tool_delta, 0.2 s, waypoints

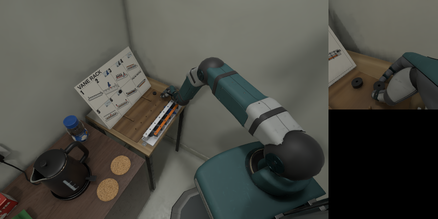R -6 858 800, -66 71 24, 34 0 94, 11, tips 16 29 125, 15 65 125, 7 44 74. Base. Camera 878, 0 79 62, 100 0 0

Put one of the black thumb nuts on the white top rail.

R536503451500500500489t500505499i501495499m500500495 B500500500
